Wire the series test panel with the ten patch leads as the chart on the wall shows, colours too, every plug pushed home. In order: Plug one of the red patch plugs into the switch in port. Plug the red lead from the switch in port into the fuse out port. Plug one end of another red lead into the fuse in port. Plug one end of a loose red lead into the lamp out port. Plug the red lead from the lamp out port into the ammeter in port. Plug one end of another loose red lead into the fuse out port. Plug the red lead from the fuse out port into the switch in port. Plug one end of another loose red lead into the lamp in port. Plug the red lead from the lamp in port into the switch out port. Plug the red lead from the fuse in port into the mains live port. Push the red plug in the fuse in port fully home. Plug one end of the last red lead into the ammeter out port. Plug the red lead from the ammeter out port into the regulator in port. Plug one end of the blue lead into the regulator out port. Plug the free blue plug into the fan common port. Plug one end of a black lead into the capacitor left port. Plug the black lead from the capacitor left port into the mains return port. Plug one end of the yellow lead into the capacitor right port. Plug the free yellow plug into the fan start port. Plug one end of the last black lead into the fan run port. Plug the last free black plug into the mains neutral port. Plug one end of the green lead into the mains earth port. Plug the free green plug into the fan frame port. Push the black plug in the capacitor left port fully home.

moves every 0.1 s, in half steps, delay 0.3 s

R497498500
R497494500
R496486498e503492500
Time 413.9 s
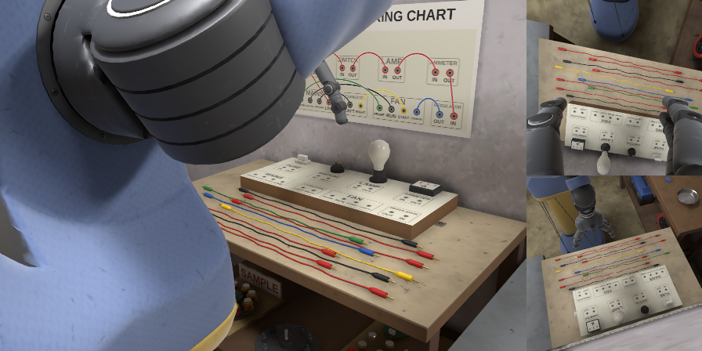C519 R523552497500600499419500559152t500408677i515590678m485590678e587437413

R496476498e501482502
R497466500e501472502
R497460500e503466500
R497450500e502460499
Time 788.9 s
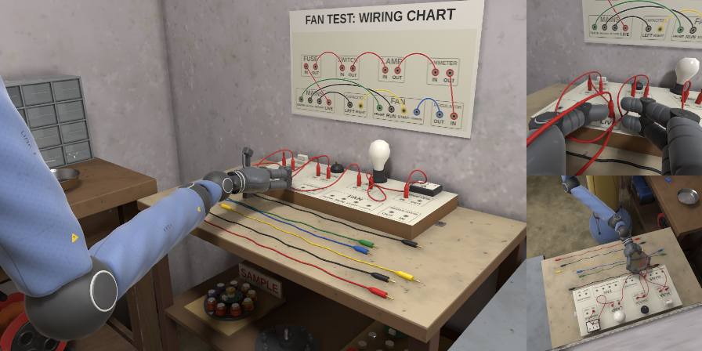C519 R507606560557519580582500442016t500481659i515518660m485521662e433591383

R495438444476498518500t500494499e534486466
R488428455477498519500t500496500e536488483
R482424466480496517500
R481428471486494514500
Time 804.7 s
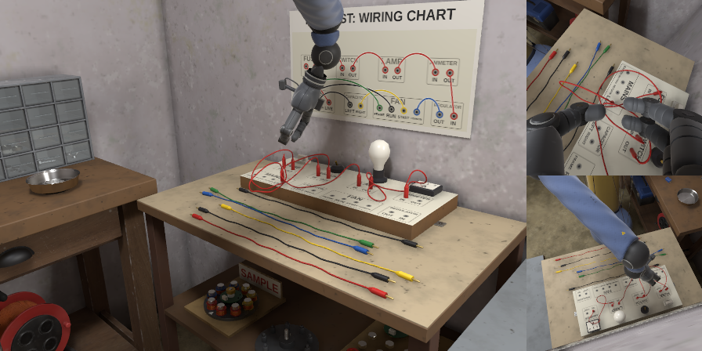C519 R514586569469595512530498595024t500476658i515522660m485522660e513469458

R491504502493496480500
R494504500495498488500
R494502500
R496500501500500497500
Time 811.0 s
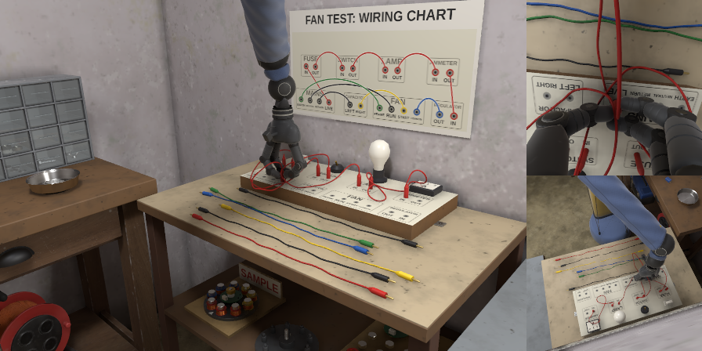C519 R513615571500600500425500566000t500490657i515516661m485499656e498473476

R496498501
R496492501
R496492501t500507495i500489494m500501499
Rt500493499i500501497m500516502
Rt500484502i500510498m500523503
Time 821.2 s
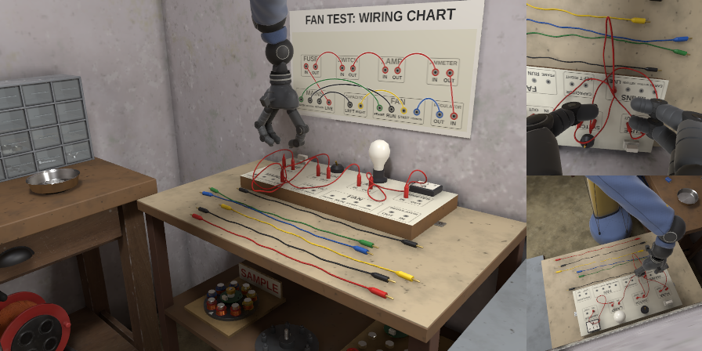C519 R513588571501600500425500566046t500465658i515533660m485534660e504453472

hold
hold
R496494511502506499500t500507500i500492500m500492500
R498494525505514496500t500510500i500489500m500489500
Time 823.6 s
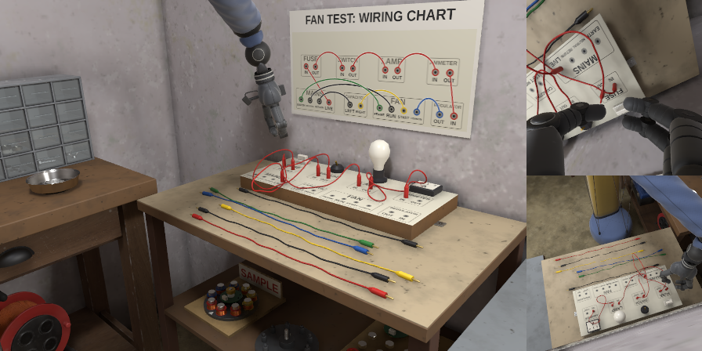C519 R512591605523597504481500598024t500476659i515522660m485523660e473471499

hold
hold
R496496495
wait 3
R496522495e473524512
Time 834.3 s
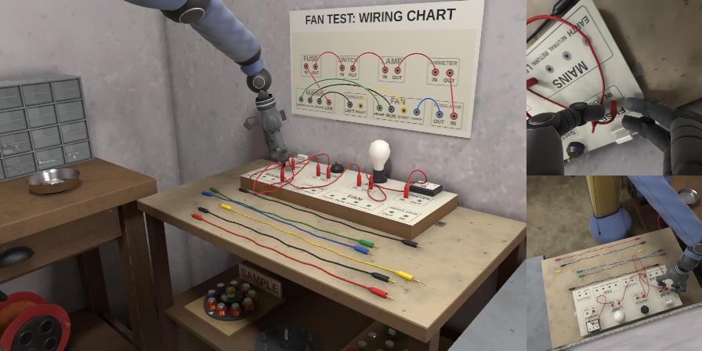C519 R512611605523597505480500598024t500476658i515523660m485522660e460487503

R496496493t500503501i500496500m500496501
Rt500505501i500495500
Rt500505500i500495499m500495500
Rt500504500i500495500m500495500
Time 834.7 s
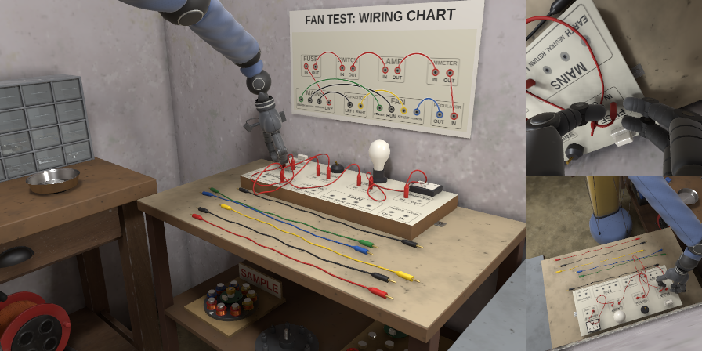C519 R512612605523597505480500598024t500476658i515522660m485523660e460488503

Rt500503500i500495500m500495500
Rt500503500i500495500m500495500
Rt500504500i500495500m500495500
Rt500504500i500495500m500495500
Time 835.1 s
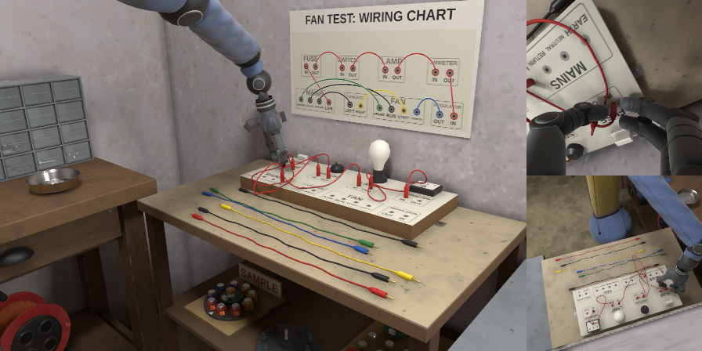C519 R512612606523597505480500598013t500481659i515517660m485517660e459488503

Rt500504500i500495500m500495500
Rt500501500i500495500m500498500
Rt500500499i500495500m500500499
Ri500495500
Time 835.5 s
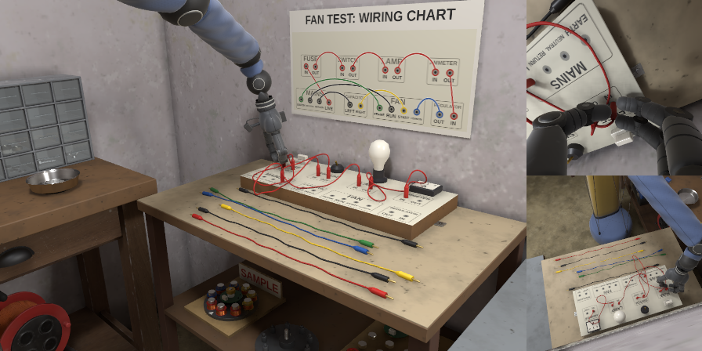C519 R512612606523597505480500598004t500485659i515511660m485512661e460488503

Rt500502499i500500499m500498499
Rt500507496i500497497m500493497
Rt500511494i500495495m500490495
hold
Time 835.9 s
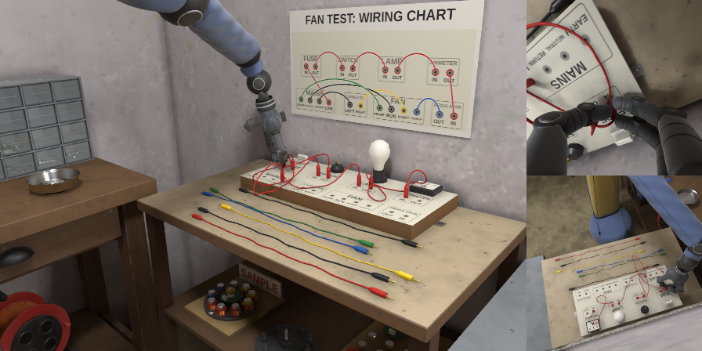C519 R512612606523597505480500598001t500485659i515505660m485512660e459488503

Rt500511494i500496498
Rt500511493i500497499m500488494
Rt500512493
Rt500513492i500497499m500487493
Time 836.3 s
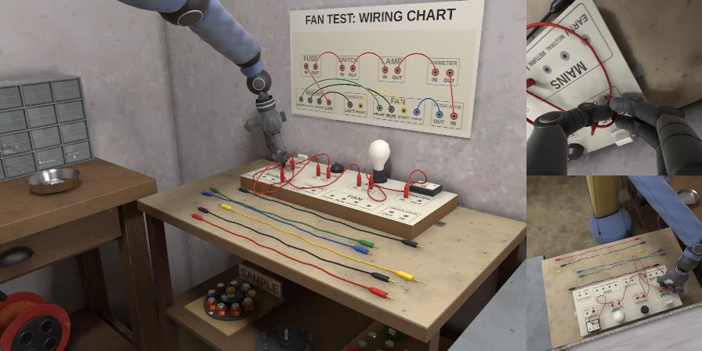C519 R512612605523597505480500598000t500486659i515501656m485512661e460488503

Ri500497499m500486493
Rt500515491i500495498m500484492
Rt500517488i500493496m500482490
R494500492t500518488m500481490
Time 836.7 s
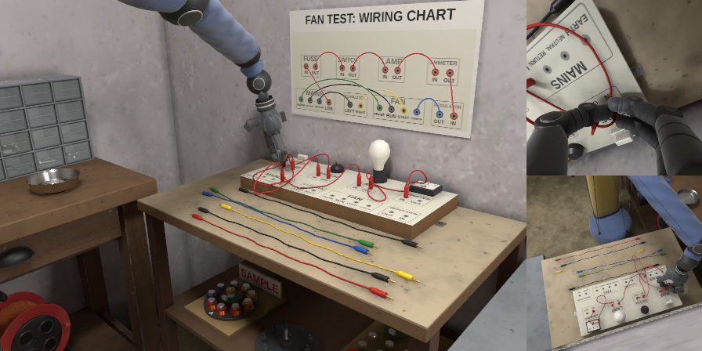C519 R512612605523597505480500598000t500487659i515500656m485513661e460488503

R494504492i500493496
R494506492
R494508492
R494512492e466526510
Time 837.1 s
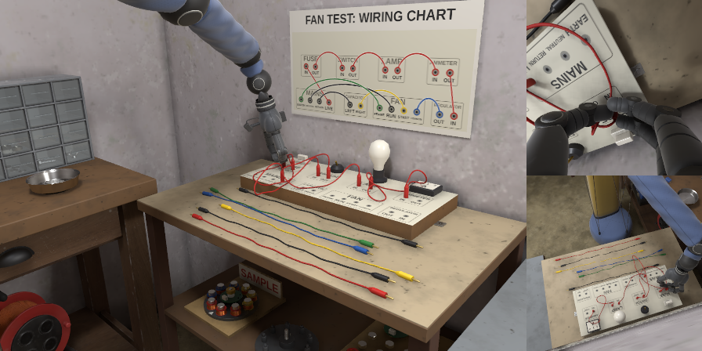C519 R512612605523597505480500598000t500487659i515499656m485513662e459489504

R494514492
R492514494
R492514494
R491514492
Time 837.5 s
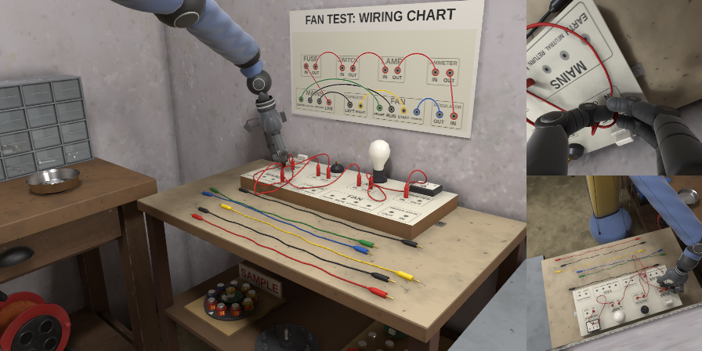C519 R512612605524597505480500598000t500488658i515498656m485513662e457490504

hold
hold
R492512494
R493512495e467530507
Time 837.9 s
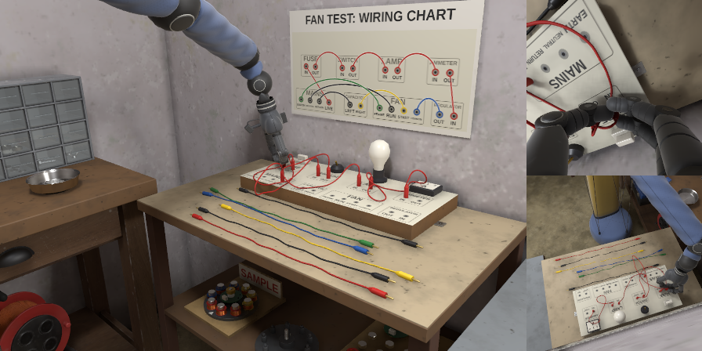C519 R513613605524597505480500598000t500488658i515498656m485512661e455491505

R495512497e471526506
Re477522506
R496510498
Re490514501
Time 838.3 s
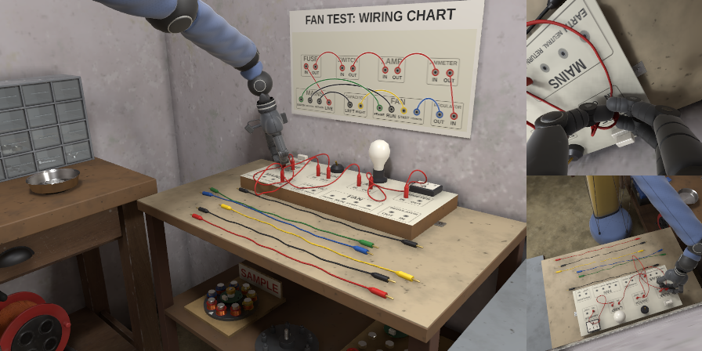C519 R513613605524597505480500598000t500488658i515498656m485511660e452493506

hold
R491508495e509500495
Re505504496
hold
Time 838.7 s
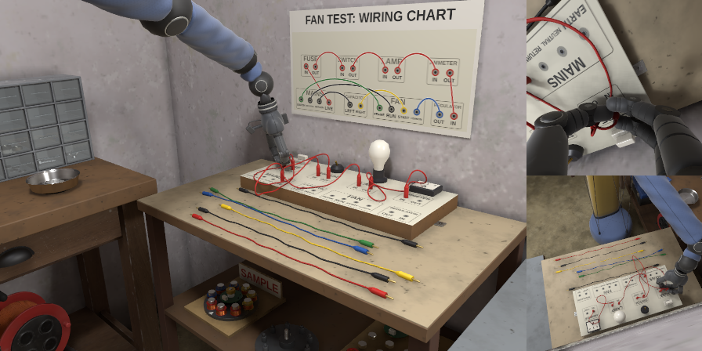C519 R513614606523597504481500598000t500488658i515498656m485509659e451493506

hold
R493502498
R496498498t500517490
R497498497t500511493i500501499m500491495
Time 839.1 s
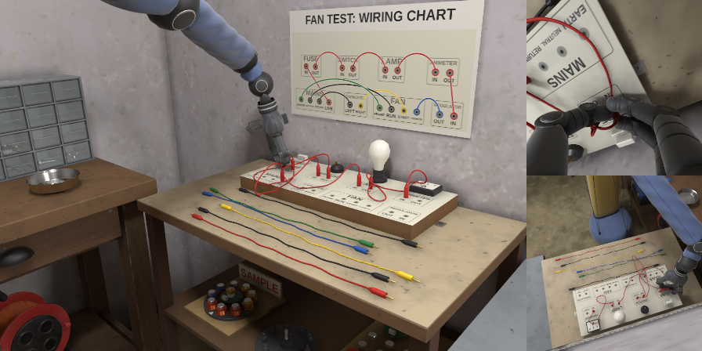C519 R513614606524597504480500598000t500488658i515498656m485509659e454491506

Rt500499498i500513502m500503499
Rt500491500i500516502m500511500
Rt500489501i500521504m500513501
R495496494t500490502m500513502
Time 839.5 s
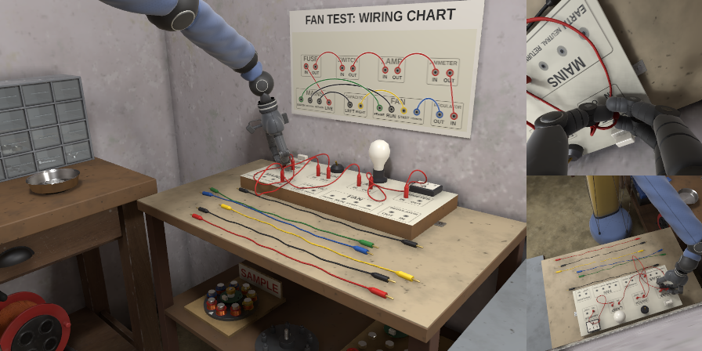C519 R514614606523597504480500598000t500487658i515499656m485509660e454491506

Rt500493502m500505501
Rt500495501m500501500
Rt500497500
Rt500499500i500501500
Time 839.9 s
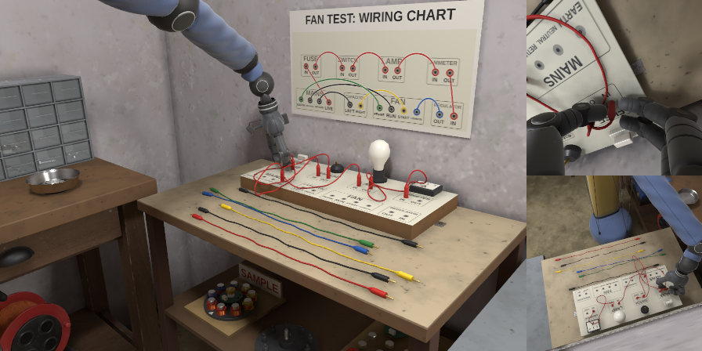C519 R514614607523597505480500598022t500476659i515519660m485522660e453491506

R493496488
R487492487t500501500e503504497
R480486485t500502500e516498491
R477484485t500503500e521494490
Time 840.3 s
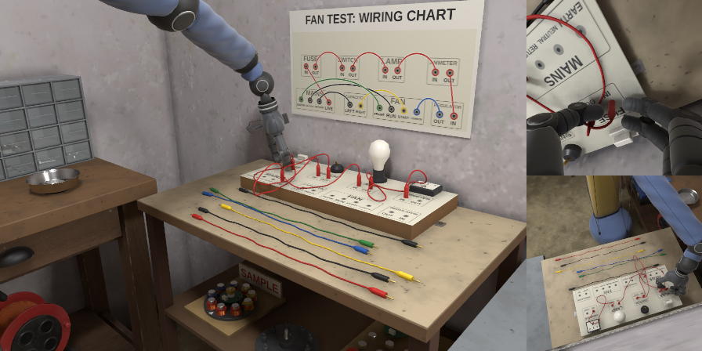C519 R514614607523597505480500598026t500473659i515521660m485522660e454491506

R487488487e503504497
Re480516507
hold
hold
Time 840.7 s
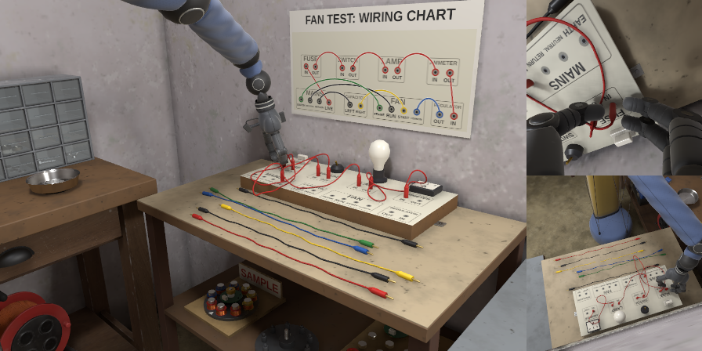C519 R511612606524597505480500598024t500475659i515522660m485522660e461487503

hold
R496496493
hold
hold
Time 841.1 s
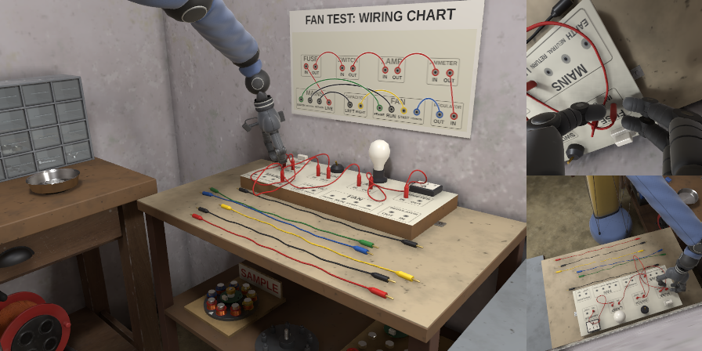C519 R511612605523597505480500598023t500476659i515522660m485522660e462487503

R495496491
R494496490
hold
hold
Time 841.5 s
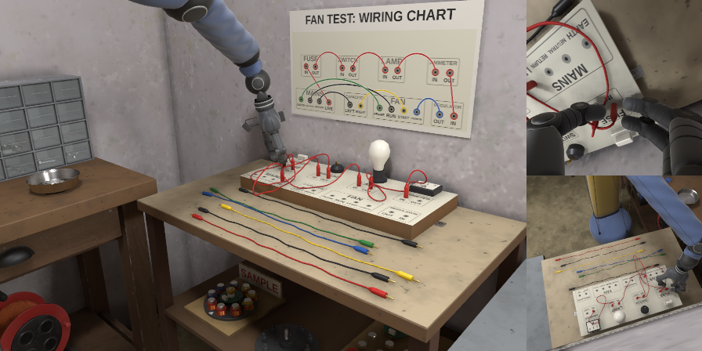C519 R511612605523597505480500598023t500476659i515522660m485522660e463486502

Rt500501500i500498500m500498500
Rt500505500i500495500m500495500
Rm500495500
Rt500505500i500495500m500495500
Rt500504500i500495500m500495500
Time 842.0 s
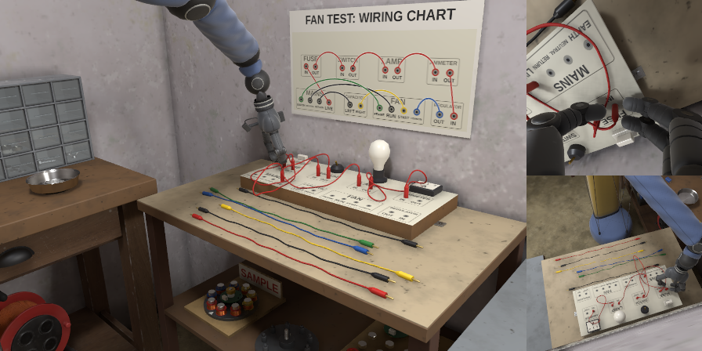C519 R511612604523597505480500598022t500477659i515521660m485522660e464486502

Ri500495500m500495500
Rt500504500i500495500m500495500
Rt500504500i500495500m500500499
Rt500504500i500495500
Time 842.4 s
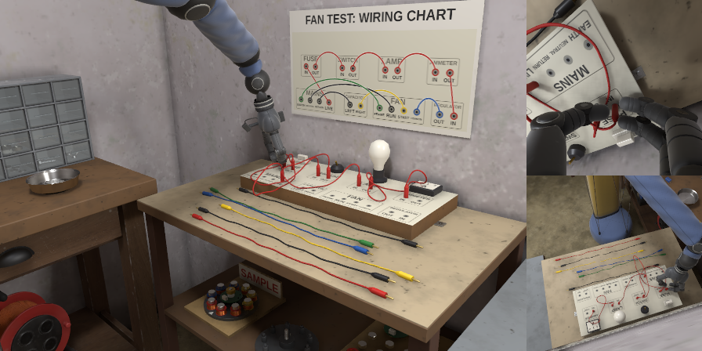C519 R511612604523597505480500598010t500483659i515515660m485515660e464486502

Rt500504500i500495500
Rt500505499m500501500
Rt500500499i500499499m500499500
Rt500504496i500496497m500495498
